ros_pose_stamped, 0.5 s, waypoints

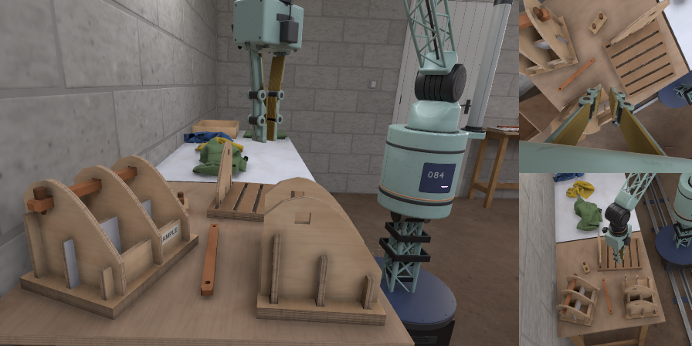R 586 -695 242, 0 1 -100, -72 69 0, 21. Camera 1235 -729 338, -96 4 -28, 3 100 4
pose: {position: {x: 0.5860, y: -0.6948, z: 0.2425}, orientation: {x: -0.391, y: 0.920, z: 0.002, w: 0.001}}
gripper: {position: 0.0207}

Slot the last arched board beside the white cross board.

pose: {position: {x: 0.4497, y: -0.7584, z: 0.2340}, orientation: {x: -0.101, y: 0.995, z: 0.000, w: -0.002}}
